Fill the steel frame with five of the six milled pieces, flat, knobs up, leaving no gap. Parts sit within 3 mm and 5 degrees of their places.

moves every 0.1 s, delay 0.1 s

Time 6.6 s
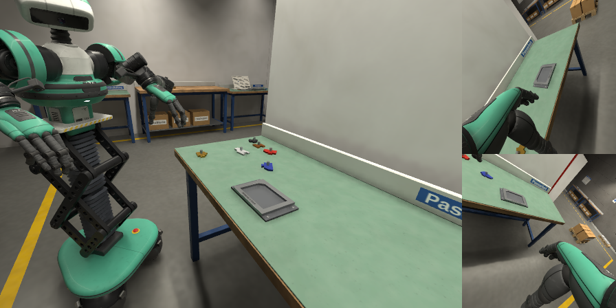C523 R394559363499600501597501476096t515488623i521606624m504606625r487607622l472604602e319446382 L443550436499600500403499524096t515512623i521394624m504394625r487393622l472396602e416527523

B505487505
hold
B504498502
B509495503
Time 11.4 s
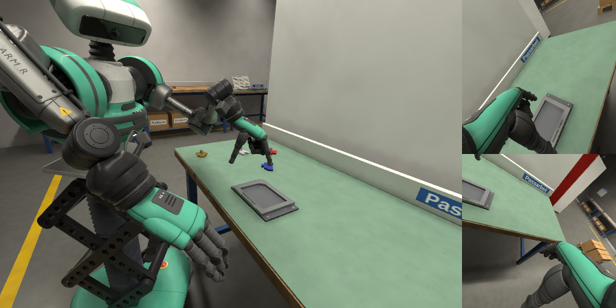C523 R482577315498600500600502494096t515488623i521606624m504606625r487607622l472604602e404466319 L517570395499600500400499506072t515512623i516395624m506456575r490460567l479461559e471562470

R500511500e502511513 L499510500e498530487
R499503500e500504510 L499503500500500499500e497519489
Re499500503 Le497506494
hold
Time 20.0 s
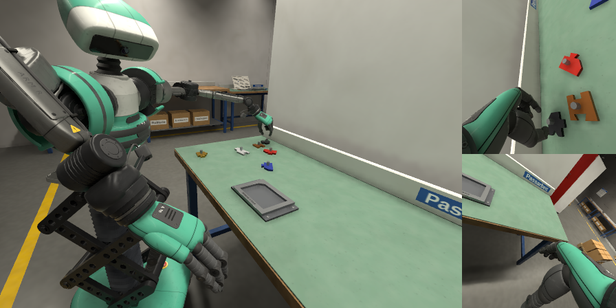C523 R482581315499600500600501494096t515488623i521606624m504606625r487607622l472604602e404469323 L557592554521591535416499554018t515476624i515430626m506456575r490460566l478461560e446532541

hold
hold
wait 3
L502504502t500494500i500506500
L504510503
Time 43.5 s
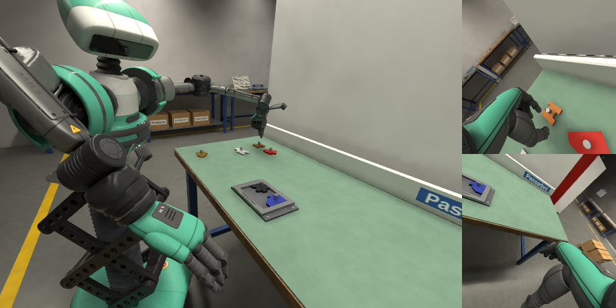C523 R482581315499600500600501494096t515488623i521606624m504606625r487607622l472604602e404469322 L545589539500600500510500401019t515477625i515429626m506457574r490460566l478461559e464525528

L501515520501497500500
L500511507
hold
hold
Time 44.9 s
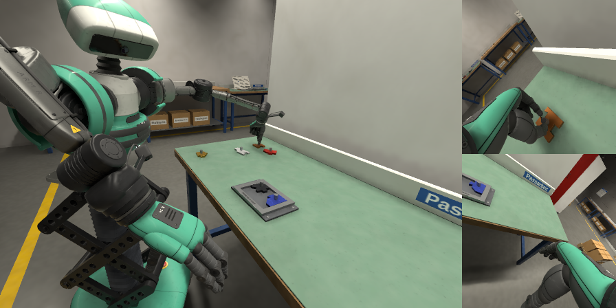C523 R482581315499600500600501494096t515488623i521606624m504606625r487607622l472604602e404469322 L545601543500600501513501401005t515469624i516441626m506457574r490460566l478461559e466530526

L500506500t500501500i500506500
Lt501497499i501505498
Lt501492497i502509496m500500498r500500498l501500498
Lt501487496i502511495m500500497r500500497
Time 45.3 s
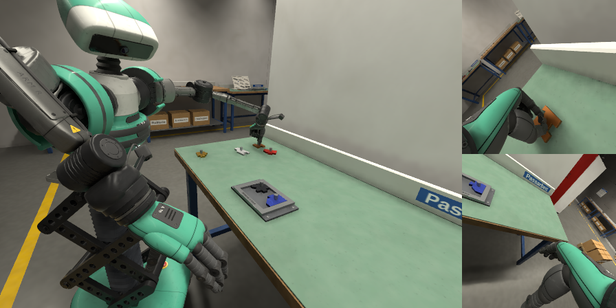C523 R482581315499600500600501494096t515488623i521606624m504606625r487607622l472604602e404469322 L545602543500600501513501401003t515469624i516444626m506457574r490460566l479461559e466531526

Li502510496m500500497l501500497
Li502511496m500500497r500500497
Lt501489497m500500497r500500497l501500498
Lm500500497r500500497l500500498
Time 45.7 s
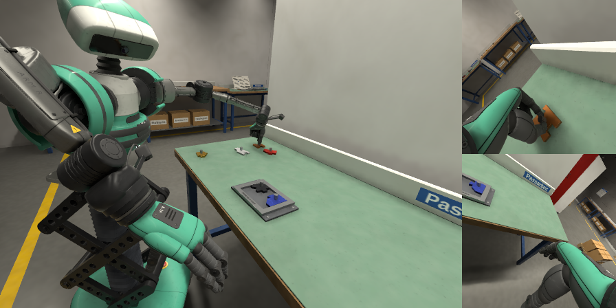C523 R482581315499600500600501494096t515488623i521606624m504606625r487607622l472604602e404469322 L545602543500600501513501401002t515467624i517444626m506457570r490460562l479461556e466531526

hold
Li501511496m500500497r500500497l500500498
hold
Lm500500497r500499497l500499498
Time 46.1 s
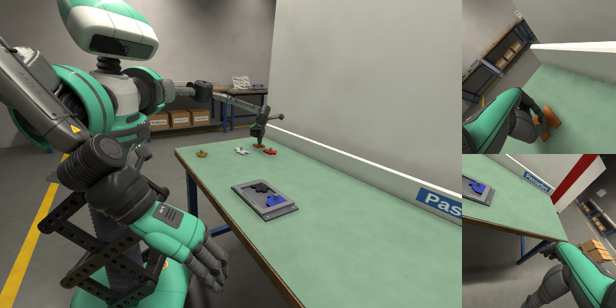C523 R482581315499600500600501494096t515488623i521606624m504606625r487607622l472604602e404469322 L545602543500600501513501401002t514467624i516444626m506456567r490460559l479461554e466531526

hold
Lt502489497m500500497l500499498
Lm500499498r499499499
L499498500
hold
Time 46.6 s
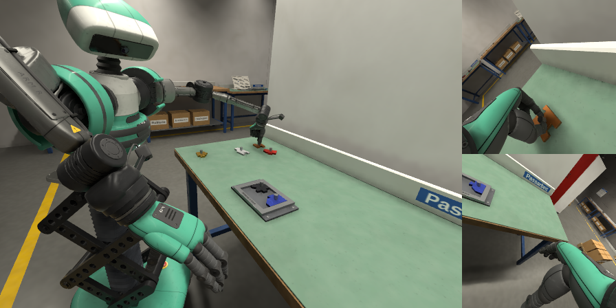C523 R482581315499600500600501494096t515488623i521606624m504606625r487607622l472604602e404469322 L545602543500600500513501401003t515467624i516444626m507456563r490459557l478459551e466531526

Lm500499499r500499499l500499499
hold
hold
L500491499
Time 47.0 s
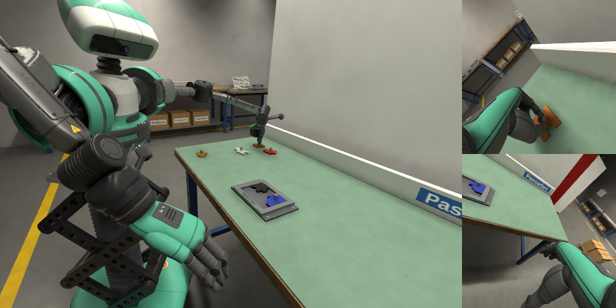C523 R482581315499600500600501494096t515488623i521606624m504606625r487607622l472604602e404469322 L545602543500600501513501401003t515467624i516444626m507455563r490458556l478458550e466531526

L500481498500501500500
L499468492500508500500
L498461484500515500500e487481514
L497468470500524500500e485483515
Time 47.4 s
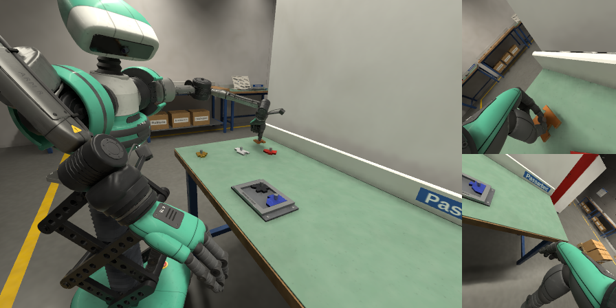C523 R482581315499600500600501494096t515488623i521606624m504606625r487607622l472604602e404469322 L545590539500600501501501400003t515467624i516444626m507455563r490458556l478458550e462526530

L496481458500530500500e485491514
L495491452500533501500e486496512
L496496451500534501500e489498509
L496499451500533500500e491498507
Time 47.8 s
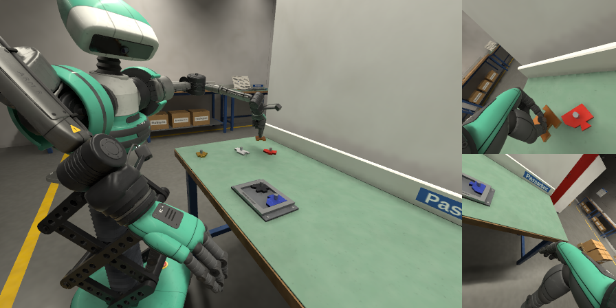C523 R482581315499600500600501494096t515488623i521606624m504606625r487607622l472604602e404469322 L543585520499600501455501411003t515467624i516444626m507455563r490458556l478458550e456523535

L495500451499533500500e492498506
L495500451499533500500e496499503
L496499452499533500500
L496499452500534500500
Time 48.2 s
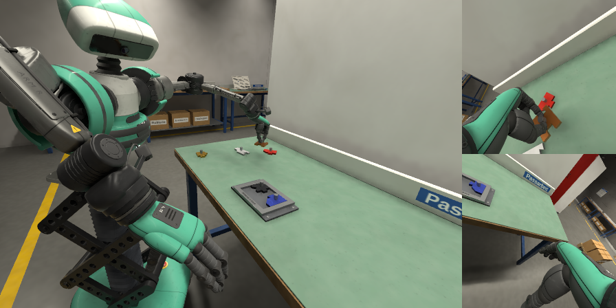C523 R482581315499600500600501494096t515488623i521606624m504606625r487607622l472604602e404469322 L542586498500600501418500443003t515467624i516444626m507455563r490458556l478458550e454522536

L496499451500534500500
L496499451499533501500
L496500451499533501500e507497494
L496499451499534500500e509496492
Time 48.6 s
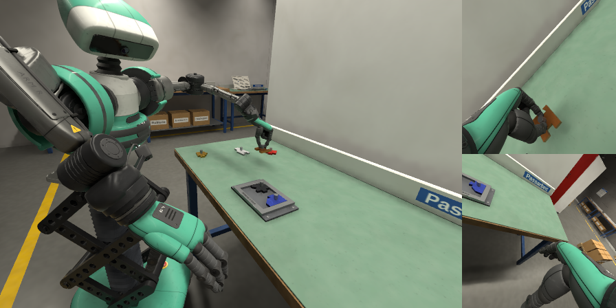C523 R482581315499600500600501494096t515488623i521606624m504606625r487607622l472604602e404469322 L540586477500600501401500489003t515467624i516444626m507455563r490458556l478458550e456522535

L496499451499534500500e511497490
L495500451500533501500
L496499451499533500500
L496500451499533500500
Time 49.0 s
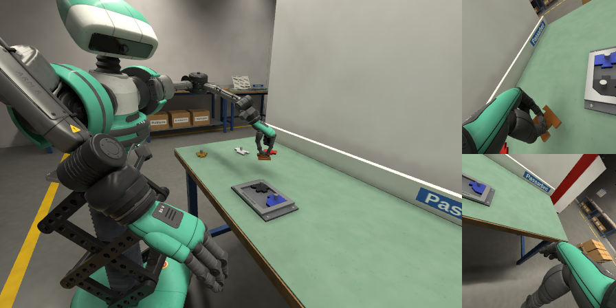C523 R482581315499600500600501494096t515488623i521606624m504606625r487607622l472604602e404469322 L539586456500600501408499539003t515467624i516444626m507455563r490458556l478458550e462522529

L497500451499533500500
L496499451500534501500e522501474
L496499451500534501500
L496500451499533500500
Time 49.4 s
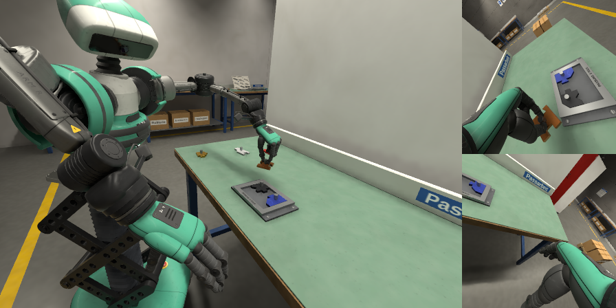C523 R482581315499600500600501494096t515488623i521606624m504606625r487607622l472604602e404469322 L537586435500600502438498579003t515467624i516444626m507455563r490458556l478458550e471523519

L496501450499532500500
L496508450499528500500
L495516453500521500500e517515459
L496520468500512500500e510512471
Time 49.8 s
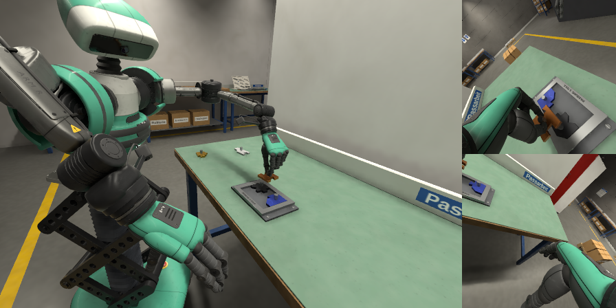C523 R482581315499600500600501494096t515488623i521606624m504606625r487607622l472604602e404469322 L536590414499600501474499597003t515467624i516444626m507455563r490458556l478458550e480530502

L499519485e504510486
L500511497e501506496
L499504501
hold
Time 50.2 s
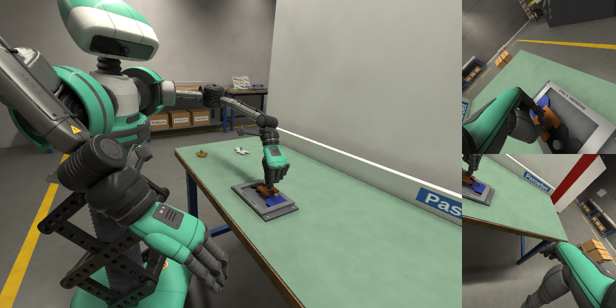C523 R482581315499600500600501494096t515488623i521606624m504606625r487607622l472604602e404469322 L536595410500600501478499598003t515467624i516444626m507455563r490458556l478458550e481533498

hold
hold
hold
hold
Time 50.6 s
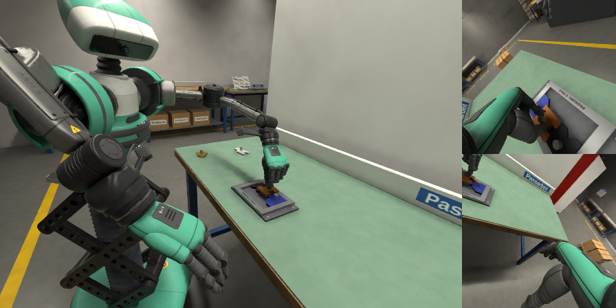C523 R482581315499600500600501494096t515488623i521606624m504606625r487607622l472604602e404469322 L536596410500600501478499597003t515467624i516444626m507455563r490458556l478458550e481533498

L500498500
hold
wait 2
L501501500499500501500
L502502500
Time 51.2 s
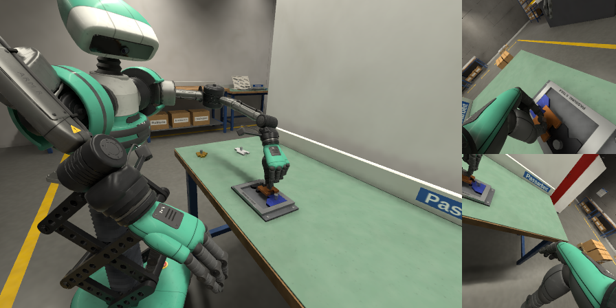C523 R482581315499600500600501494096t515488623i521606624m504606625r487607622l472604602e404469322 L536596410499600500478500597003t515467624i516444626m507455563r490458556l478458550e481533498

L501503500499500501500
L500502500
L500502500
L500502500
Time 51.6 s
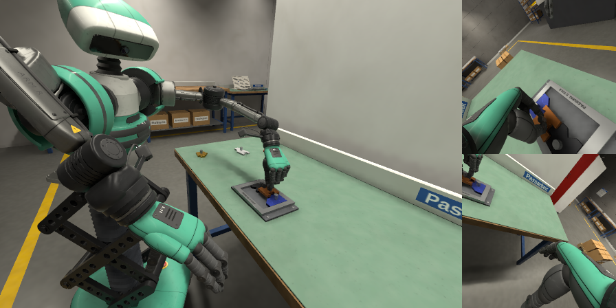C523 R482581315499600500600501494096t515488623i521606624m504606625r487607622l472604602e404469322 L536597410498600499478500597003t515467624i516444626m507455563r490458556l478458550e481535498

L499503500
L500504500
L500504500
L500502500
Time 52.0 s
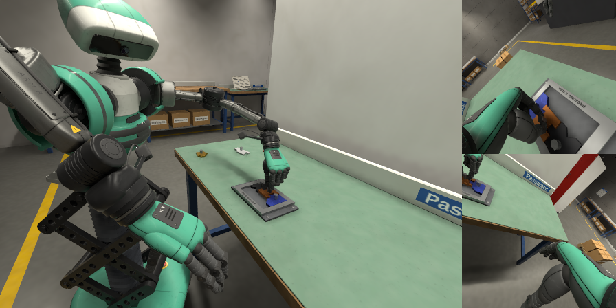C523 R482581315499600500600501494096t515488623i521606624m504606625r487607622l472604602e404469322 L536599410498600499478500597003t515467624i516444626m507455563r490458556l478458550e481536497

hold
hold
L499501500t502491498i501508498r500499500
Lt501497499i501503499
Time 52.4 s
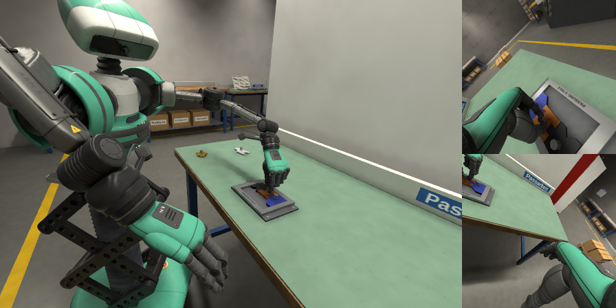C523 R482581315499600500600501494096t515488623i521606624m504606625r487607622l472604602e404469322 L536600410498600499478500597003t515467624i516444626m507455563r490458556l478458550e481536497

Lt500501500i500499500r500501500
Lt500501500r500501500
L500499500t500502500i500498500
L500497500t500502500i499498500
L500491500t500506500i499493500m500500502r500500501l500501501
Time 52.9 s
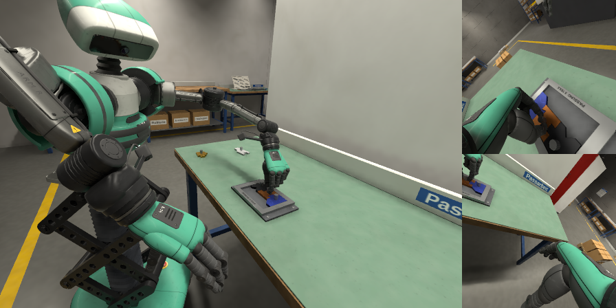C523 R482581315499600500600501494096t515488623i521606624m504606625r487607622l472604602e404469322 L536600410498600499478500597007t515470624i516442626m507455562r490458556l478458550e481536497

L498484502t500509500i499488500m500503504r500502503l500501503
L492476511500503500500t500506500m500501504r500501506l501502506
L484471521500506500500m500501507r500501504e493485525
L474477535500512500500t501500500m500499505r500500503e486489537
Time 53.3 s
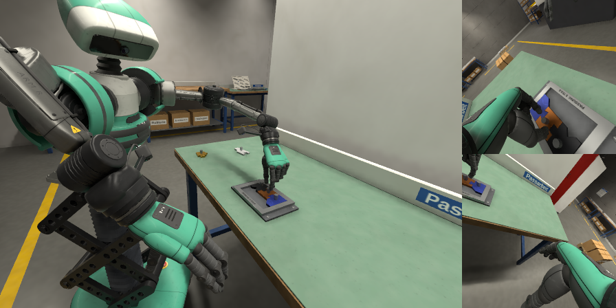C523 R482581315499600501600501494096t515488623i521606624m504606625r487607622l472604602e404469322 L534592412499600499480501598019t514477624i515430626m507456566r490460560l478460555e480532503

L466487546501518500500m500500502r500500502l500500502e480497542
L462495552501522501500m500500502r500500502l500500502e476502543
L461499552500523501500r500500502e474503540
L461501552500523501500r500500502l500500502e472503537
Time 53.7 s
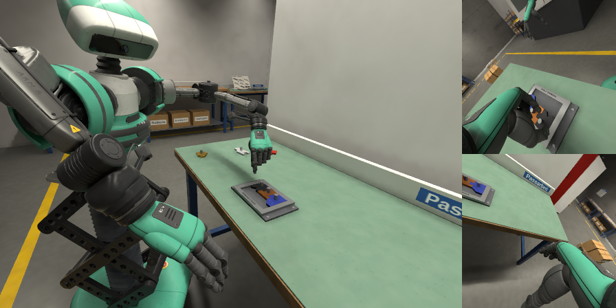C523 R482581315499600500600501494096t515488623i521606624m504606625r487607622l472604602e404469322 L519587432499600500507500600019t515477624i515429626m507456571r490460563l478461558e469531521

L461500552501522501500m499500502r500500502
L460500553501522501500m499500502r500500502
L461500553501523501500
L461500552501523501500m500500501
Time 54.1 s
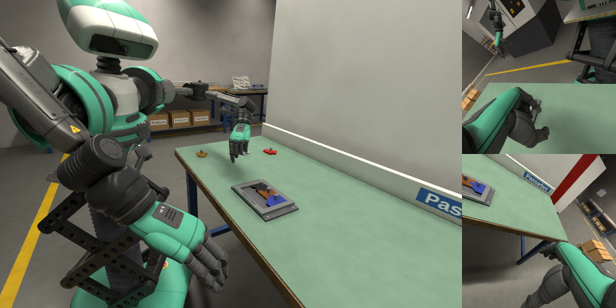C523 R482581315499600500600501494096t515488623i521606624m504606625r487607622l472604602e404469322 L502586453500600500538500592019t515477624i515429626m506457573r490460566l478461559e455532535

L461501552500523501500m500500501
L461500552500523501500
L461500552501522501500
L461500552501522501500
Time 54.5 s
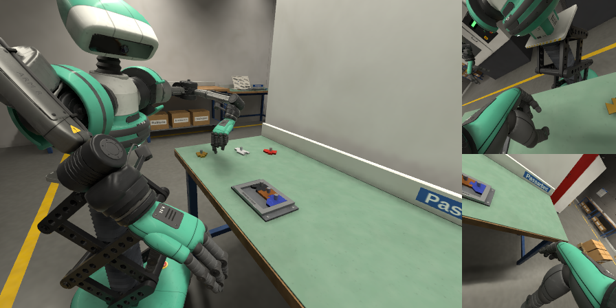C523 R482581315499600500600501494096t515488623i521606624m504606625r487607622l472604602e404469322 L485586475501600500566500575019t515477624i515429626m506457574r490460566l478461559e439531545

L461501552501522501500
L462504550501520501500
L466509546501517502500
L476514533501510502500
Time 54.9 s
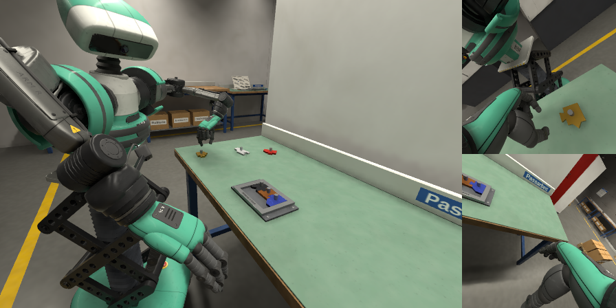C523 R482581315499600500600501494096t515488623i521606624m504606625r487607622l472604602e404469322 L469587496501600500585499552019t515477624i515429626m506457574r490460566l478461559e421528549

L486516518501505501500
L494511508
hold
hold
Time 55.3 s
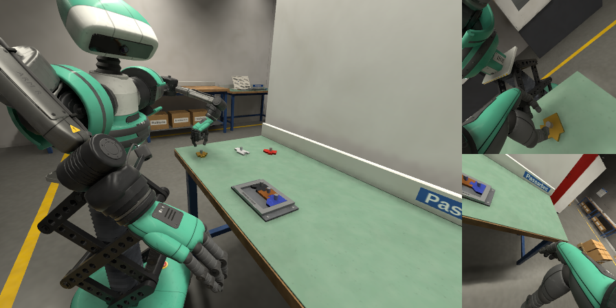C523 R482581315499600500600501494096t515488623i521606624m504606625r487607622l472604602e404469322 L463593503500600501589500546019t515477624i515429626m506457574r490460566l478461559e417527550

hold
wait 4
L502504499t500497500i500505499
L503510498t500495500i500507499
L504515498i500506500
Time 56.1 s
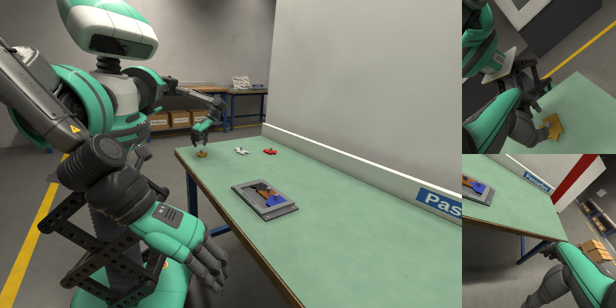C523 R482581315499600500600501494096t515488623i521606624m504606625r487607622l472604602e404469322 L464594503500600501589500546017t515476624i515431625m506457574r490460566l478461559e418528550

L503517499t500496500i500504500
L502515500t500496500i500504500
L501511500t499496500i500506500
Lt499496500
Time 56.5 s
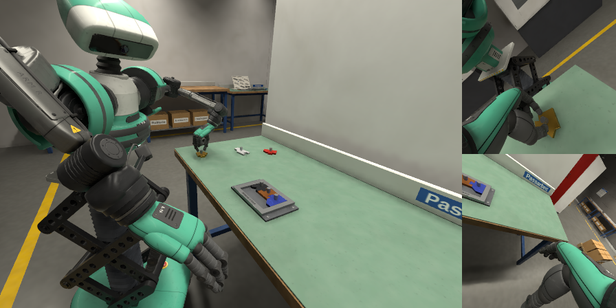C523 R482581315499600500600501494096t515488623i521606624m504606625r487607622l472604602e404469322 L465601503500600501589500546009t515470624i515437625m506457574r490460566l478461559e421529549

L499501500t500496500i501505500
Lt500496500i501506500
Lt500499500i500503500
Lt501496498i501505498m500500499
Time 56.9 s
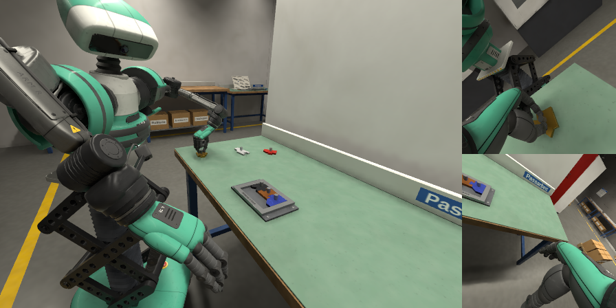C523 R482581315499600500600501494096t515488623i521606624m504606625r487607622l472604602e404469322 L465601503500600501589500546003t515468625i516442626m506457574r490460566l478461559e421529549

Lt501491497i501509496m500500497r500500497l501500498
Lt501489497i502510496
Lt501489497m500500497r500500497l501499497
Lt501489497m500500497r500500497
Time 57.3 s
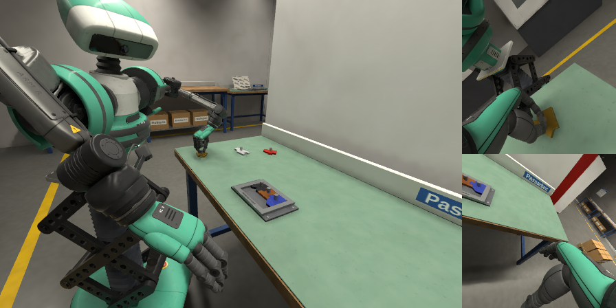C523 R482581315499600500600501494096t515488623i521606624m504606625r487607622l472604602e404469322 L465602503500600501589500546002t515467624i516443625m506456572r490460563l479461557e421529549

Lm500500497r500500497l500500498
Lm500500497r500500497l500500498
hold
L500498500m500500497r500499497l500499498
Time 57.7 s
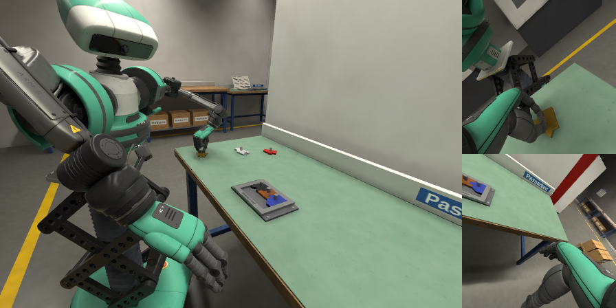C523 R482581315499600500600501494096t515488623i521606624m504606625r487607622l472604602e404469322 L465602503500600501589500546002t515467624i516443625m506456568r490460560l479460555e421529549

L500492500
L501484499m500500497r500499498l500499498
L503473494500499500500
L507464487m500499498r499499498l500499498
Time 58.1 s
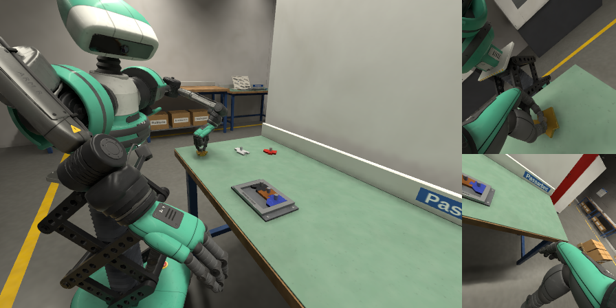C523 R482581315499600500600501494096t515488623i521606624m504606625r487607622l472604602e404469322 L465597503500600501589500546002t515467624i517443625m506456565r491459558l478459553e420528549

L516469473500499500500
L524480458500498500500
L529490450500497500500e549504486
L530496449500497500500e552501480
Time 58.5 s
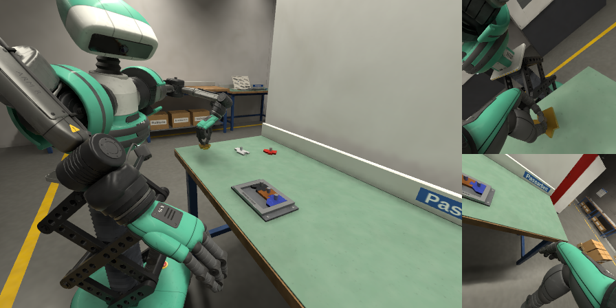C523 R482581315499600500600501494096t515488623i521606624m504606625r487607622l472604602e404469322 L473586489500600501588500548003t515467624i517443625m506455564r490458556l478458551e435530546

L531499449500497500500e551501476
L530500448499497500500
L530500449499497499500
L530500449499497499500
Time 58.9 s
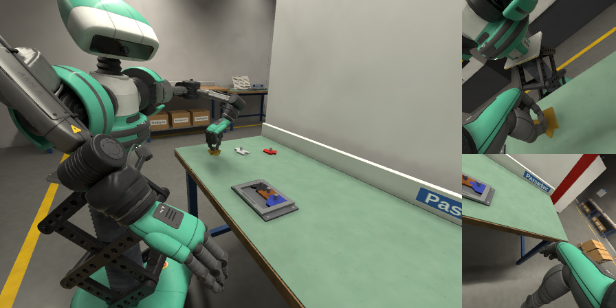C523 R482581315499600500600501494096t515488623i521606624m504606625r487607622l472604602e404469323 L487586467499600501585500552003t515467624i517443625m506455564r490458556l478458551e457531534

L530500448
L530500448500498499500e537501456
L530500448500497499500t502489497m500500499r500499500e532499455
L530499449499497499500e528500453
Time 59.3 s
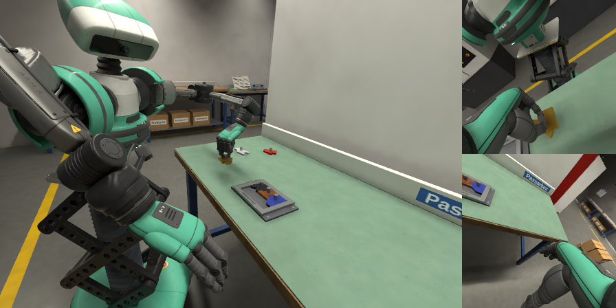C523 R482581315499600500600501494096t515488623i521606624m504606625r487607622l472604602e404469322 L500586445499600501584500555003t515467624i517443625m506455564r490458556l478458551e473532516

L530501449499497499500e525502450
L530502450499497499500e521502447
L528510454e515505447
L524517460500499499500e509507450
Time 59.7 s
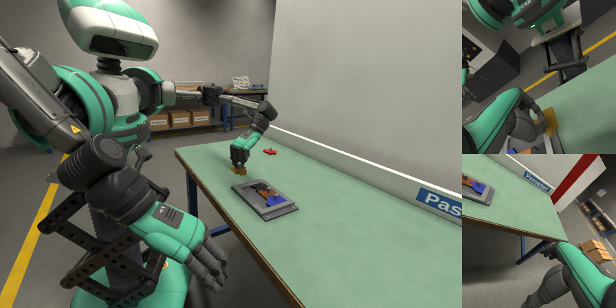C523 R482581315499600500600501494096t515488623i521606624m504606625r487607622l472604602e404469322 L513587424499600500581501558002t515466624i516443625m506455563r490457556l478458551e483534494

L515521475
L508519489
L503512498
L501504501
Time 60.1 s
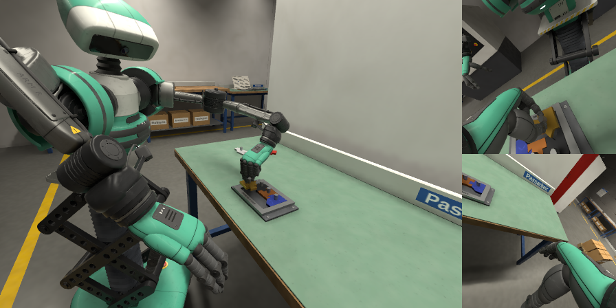C523 R482581315499600500600501494096t515488623i521606624m504606625r487607622l472604602e404469322 L519595414499600501581500559002t515466624i516443625m506455563r490457556l478458551e484537483

hold
hold
hold
hold
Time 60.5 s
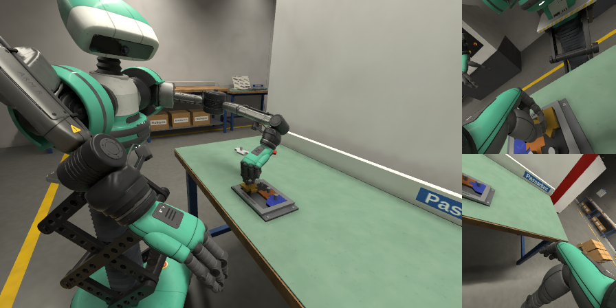C523 R482581315499600500600501494096t515488623i521606624m504606625r487607622l472604602e404469322 L519595414499600501581500559002t515466624i516443625m506455563r490457556l478458551e484537483

hold
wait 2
L500501499499499499500
L500503499499498499500
L500503499
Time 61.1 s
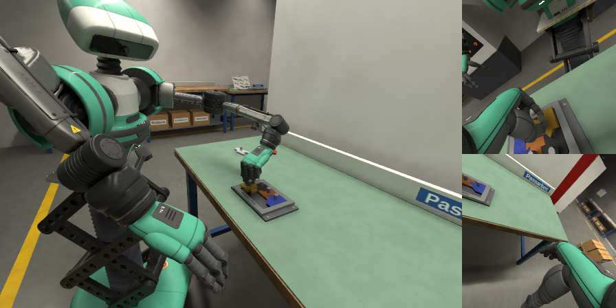C523 R482581315499600500600501494096t515488623i521606624m504606625r487607622l472604602e404469322 L519596414500600500580500559002t515466624i516443625m506455563r490457556l478458551e484538484

L500502500
L499502500
L499503500
L499504500
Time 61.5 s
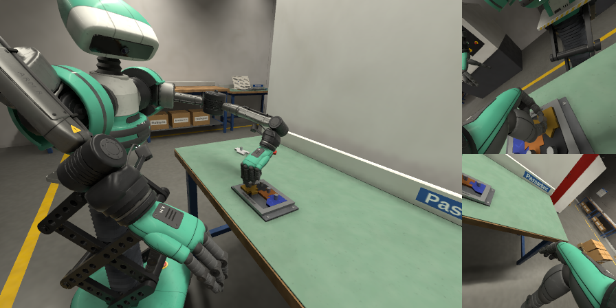C523 R482581315499600500600501494096t515488623i521606624m504606625r487607622l472604602e404469322 L519598414500600500580500560002t515466624i516443625m506455563r490457556l478458551e484538484

L500504500t503490497
L500503500
L499502500
hold
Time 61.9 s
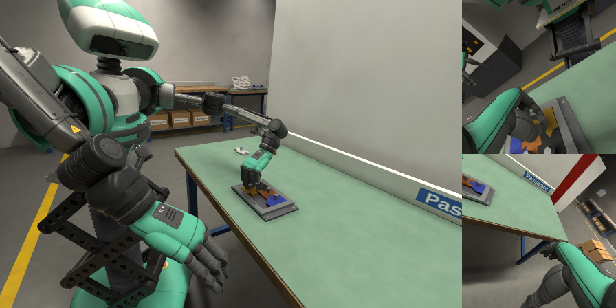C523 R482581315499600500600501494096t515488623i521606624m504606625r487607622l472604602e404469322 L519600414500600500580500560003t516467624i517443625m506455563r490457556l478458551e484539484

hold
L500501500t502492498i501507498
Lt500497499i500502499
Lt500501500i500499500
Lt500501500i500499500
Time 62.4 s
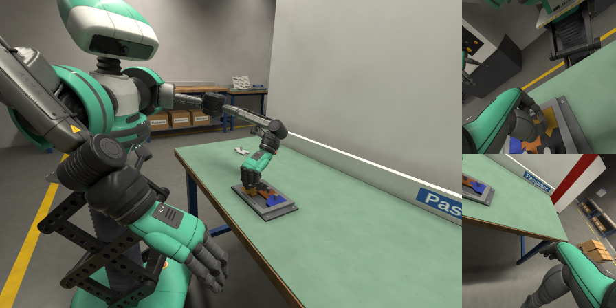C523 R482581315499600500600501494096t515488623i521606624m504606625r487607622l472604602e404469322 L519600414500600500580500560004t515468624i516442625m506455563r490457556l478458551e483540483

L500500500t500502500i500498500
L500497500t500502500i499498500
L500491500t500506500i499493500m500500502r500501501l500501501
L500484502t500508500i499490500r500503503l500500503
L499475512t500506500i499491500m500501507r500502506l500501504e499486516
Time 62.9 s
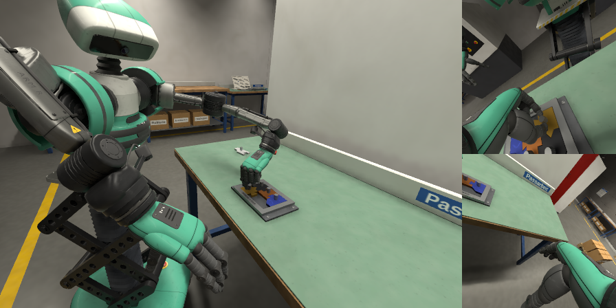C523 R482581315499600500600501494096t515488623i521606624m504606625r487607622l472604602e404469322 L519598414500600500580500560011t515472624i516437625m506455564r490458557l478459552e484538484

L499469525m500501504r500501504l501503504e498483527
L500476543m500501507r500500503l501502505e494488538
L500487556m500500505r500500502e489494545
L500494562m500500505r500500502e485496546
